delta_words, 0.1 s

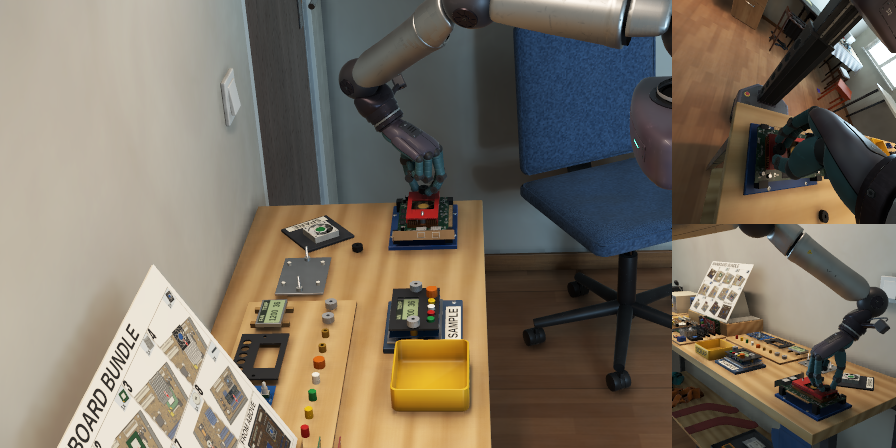R 96 871 1891, 1 100 0, 86 -1 -51, 17, tips 15 28 124, 24 60 125, 6 61 125, -10 40 66, -21 39 60. Base. Camera 1756, -4 44 90, 100 8 0

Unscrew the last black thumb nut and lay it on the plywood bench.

R left 1 away 2 tipaway 0 close 10t501511498i499497499m500498499r500500498l500500499 B500500500
